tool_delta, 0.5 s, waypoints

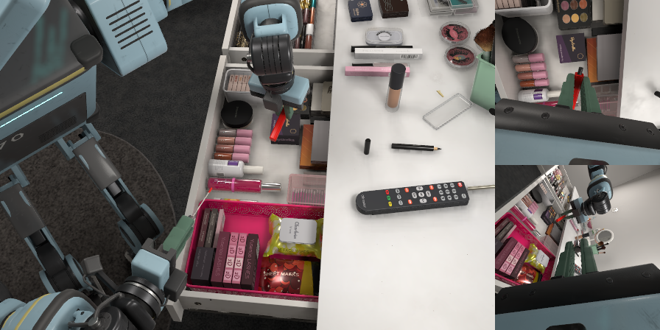R -168 780 442, 38 17 91, 21 -97 10, 11. L -5 933 803, 7 98 19, 91 2 -42, 12. Camera 1748, -7 81 58, 100 9 0

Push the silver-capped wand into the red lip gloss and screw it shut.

R499491503509500488489 L499500500500500623488
